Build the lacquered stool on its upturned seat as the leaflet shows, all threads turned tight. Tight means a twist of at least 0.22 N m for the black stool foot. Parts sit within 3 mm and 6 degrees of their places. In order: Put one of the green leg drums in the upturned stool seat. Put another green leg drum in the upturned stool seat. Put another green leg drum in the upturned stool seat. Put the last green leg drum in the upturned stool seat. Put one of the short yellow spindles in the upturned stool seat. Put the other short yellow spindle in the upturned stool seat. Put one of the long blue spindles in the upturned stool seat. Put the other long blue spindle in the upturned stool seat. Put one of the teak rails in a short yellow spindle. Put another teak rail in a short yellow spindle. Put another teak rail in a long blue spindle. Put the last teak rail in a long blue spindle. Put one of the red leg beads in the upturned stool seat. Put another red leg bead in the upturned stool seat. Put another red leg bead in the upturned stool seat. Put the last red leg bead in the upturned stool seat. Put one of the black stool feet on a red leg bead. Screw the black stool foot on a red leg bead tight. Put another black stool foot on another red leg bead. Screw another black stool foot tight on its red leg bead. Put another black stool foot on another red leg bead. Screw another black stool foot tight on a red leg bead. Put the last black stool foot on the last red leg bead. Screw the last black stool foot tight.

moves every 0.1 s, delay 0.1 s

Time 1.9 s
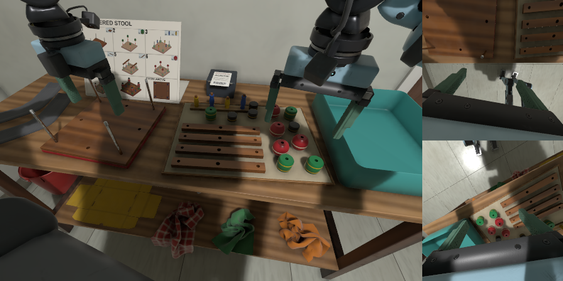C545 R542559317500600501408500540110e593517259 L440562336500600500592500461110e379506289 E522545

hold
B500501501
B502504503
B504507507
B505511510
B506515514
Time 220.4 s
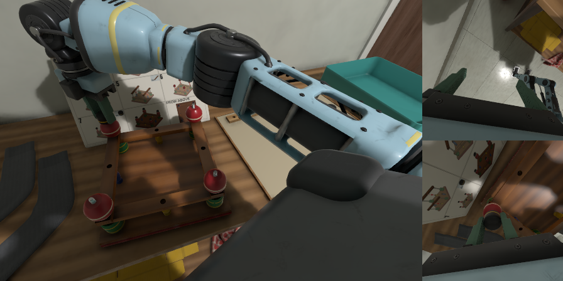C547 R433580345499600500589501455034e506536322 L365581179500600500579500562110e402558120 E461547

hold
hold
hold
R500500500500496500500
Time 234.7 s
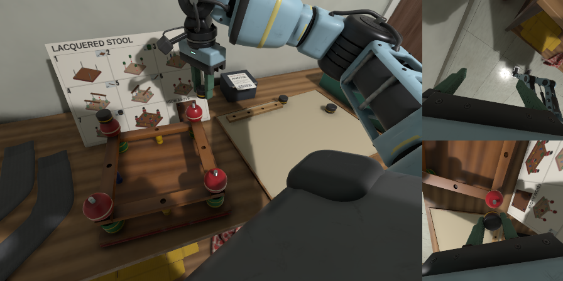C547 R494572361499600501432499573034e567536340 L365580179500600500579500562110e402557120 E461547

hold
R500500500
hold
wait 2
R493502498
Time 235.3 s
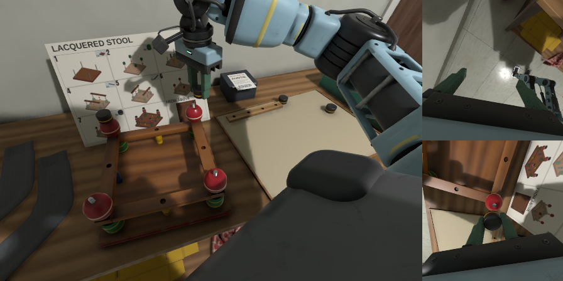C547 R493572360499600501431499573034e566536340 L365580179500600500579500562110e402557119 E461547

R487504496
R488507496
R493510497
R497510498
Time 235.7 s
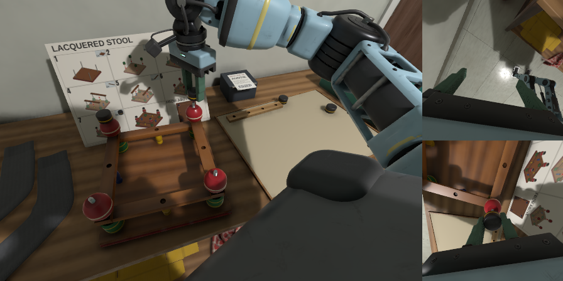C547 R490574359499600501431499573034e563536340 L365580179500600500579500562110e402557119 E461547

R499509500
R500508500
R500508500
R500505500
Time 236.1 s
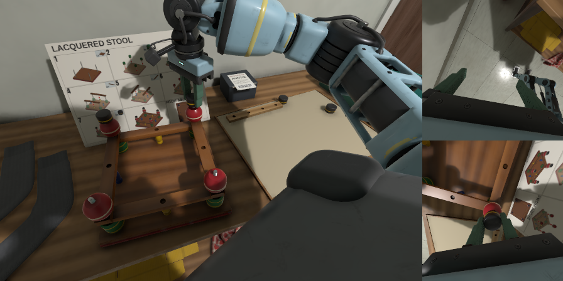C547 R489578359499600501431499573034e563538340 L365580179500600500579500562110e402557119 E461547

hold
hold
R500502500500507500500
R500502500500517500500
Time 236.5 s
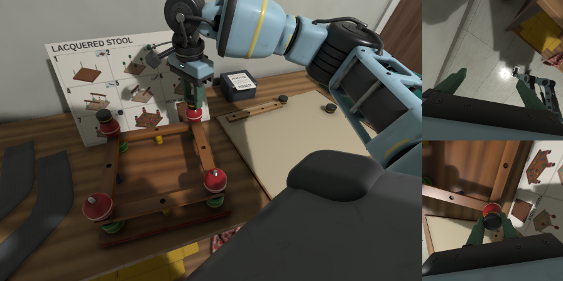C547 R489579359499600501432499574034e563539340 L365580179500600500579500562110e402557120 E461547

R500502500500531500500
R500502500500543500500e500498500
R500502500500551500500
R500502500500555501500
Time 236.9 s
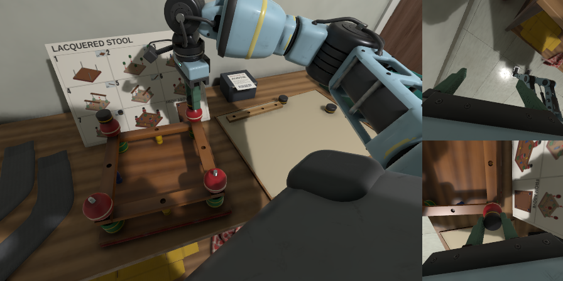C547 R489579359499600501477499597034e563538340 L365580179500600500579500562110e402557120 E461547

R500502500500557501500
R500502500500557501500
R500502500500556500500e499498500
R500502500499557500500
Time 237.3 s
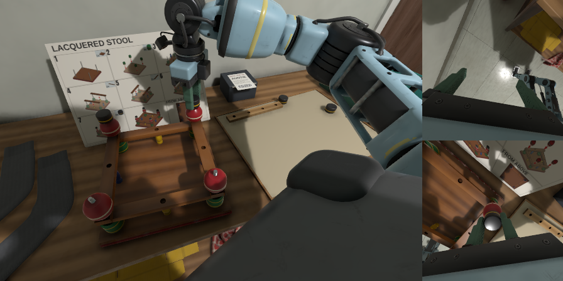C547 R489579359499600501556500583034e563538340 L365580179500600500579500562110e402557120 E461547

R500502500499557501500
R500502500500556500500
R500502500499556500500e499497500
R500502500499556501500
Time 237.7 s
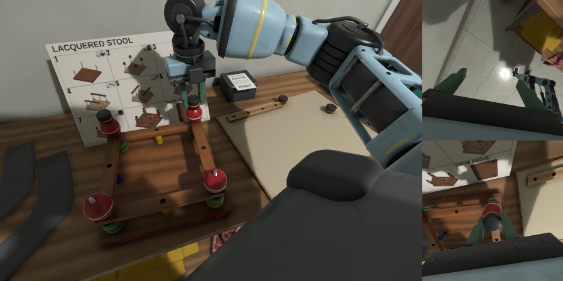C547 R489579359500600501597500524034e563538340 L365581179500600500579500562110e402557120 E461547

R500501500500556501500
R500501501500555501500
R500501500500550501500
R500501500500541501500
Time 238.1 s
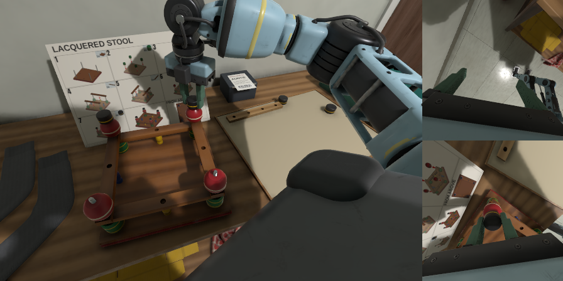C547 R489579359500600501583501444034e563538340 L365581179500600500579500562110e402557120 E461547

R500501500500524501500
hold
hold
hold
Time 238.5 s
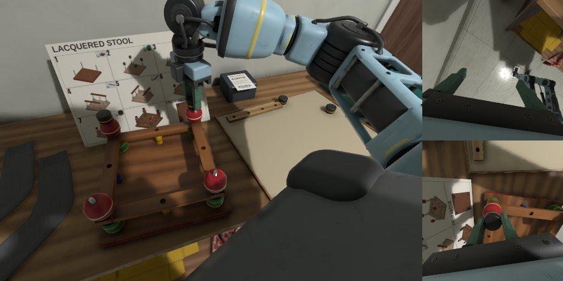C547 R489579359499600501555501417034e563538340 L365581179500600500579500562110e402557119 E461547

R500501500500500500510
hold
hold
hold
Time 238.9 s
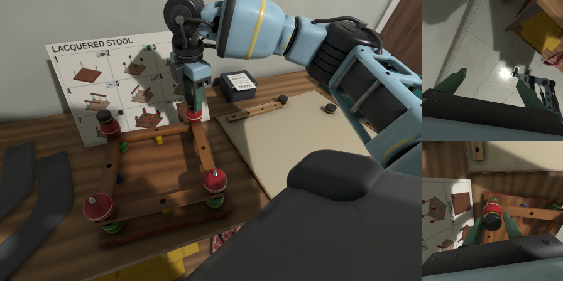C547 R489580359500600500555501417044e563538340 L365581179500600500579500562110e402557119 E461547

R500500500500487500500
R500500500500466500500
R500500500500450500500e500498500
R500500500500445500500
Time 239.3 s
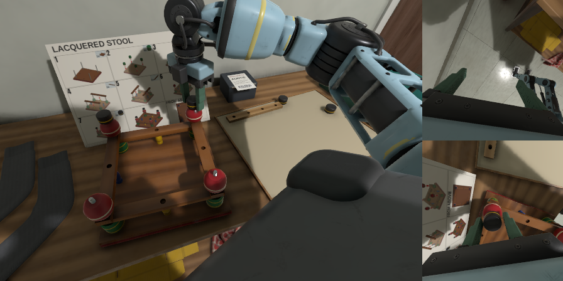C547 R489580359499600500579501439044e563539340 L365581179500600500579500562110e402557119 E461547

R500500500500445500500
R500500500500444500500
R500500500500443500500
R500500500501444500500
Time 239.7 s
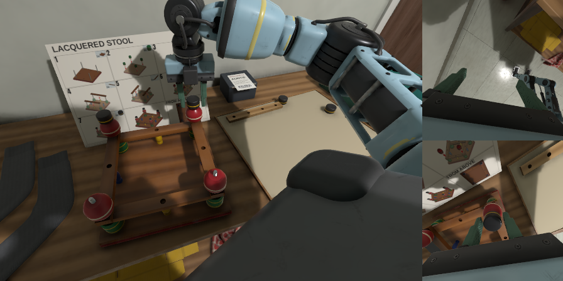C547 R489580359499600500598501518044e563539340 L365581179500600500579500562110e402557119 E461547

R500500500501445500500e501499500
R500500501500444500500
R500500501500444500500
R500500500500445500500
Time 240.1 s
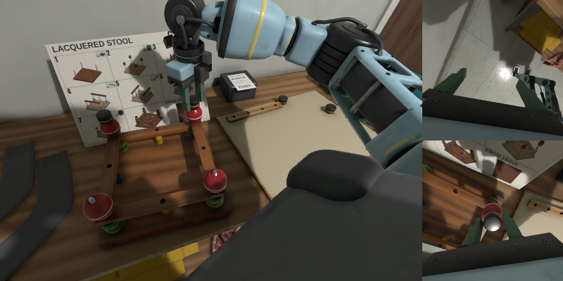C547 R489580359499600501553500585044e563539340 L365581179500600500579500562110e402557120 E461547

R500500500500444500500e500498500
R500500500500444500500
R500500500501444500500
R500500500501445499500
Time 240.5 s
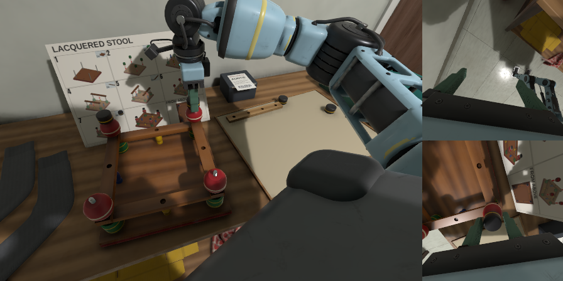C547 R489580359499600501463499593044e563539340 L365581179500600500579500562110e402557119 E461547

R500500500500445499500
R500500500500444500500
R500500500500444500500e501498500
R500500500500444499500
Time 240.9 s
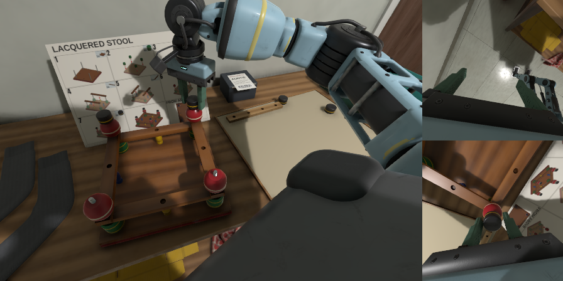C547 R489580359499600501410498544044e563540340 L365581179500600500579500562110e402557119 E461547

R500500500500445499500
R500500500500445500500
R500500500500457500500
R500500500500479500500
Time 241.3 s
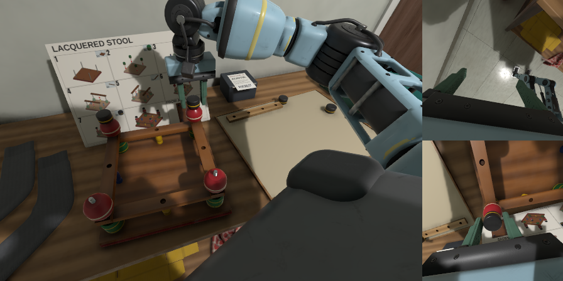C547 R489580359499600501406499466044e563539340 L365581179500600500579500562110e402557119 E461547

hold
hold
R500500500500500500460
R500500500500500500460
